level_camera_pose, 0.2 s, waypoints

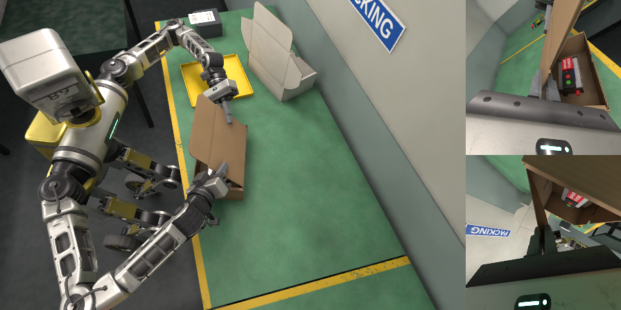R -27 723 381, 36 36 86, -76 65 4, 7. L -14 725 550, 23 36 -90, -76 65 6, 7. Base. Camera 881, 0 86 50, 100 -1 0
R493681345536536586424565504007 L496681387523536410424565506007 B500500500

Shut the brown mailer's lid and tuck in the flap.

R493681346536536586424564506047 L496681387524536410424564505005
